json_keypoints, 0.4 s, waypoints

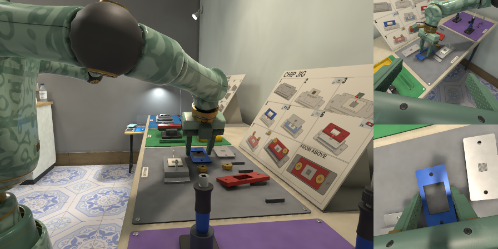R 583 -241 24, 12 41 -90, 96 -29 0, 51. L 399 -8 280, 38 -78 -50, -93 -31 -21, 110. Camera 266 -801 220, 44 88 -18, 90 -44 2
{"right": {"points": [568.3, -290.6, 132.7, 549.1, -230.9, 24.3, 617.1, -251.7, 24.2]}, "left": {"points": [354.4, 86.1, 339.5, 339.2, -28.1, 266.4, 459.7, 12.6, 293.3]}}

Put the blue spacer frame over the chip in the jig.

{"right": {"points": [549.9, -299.5, 170.7, 532.0, -242.2, 61.4, 596.9, -262.4, 61.3]}, "left": {"points": [354.0, 86.2, 339.7, 338.9, -28.0, 266.6, 459.3, 12.7, 293.6]}}
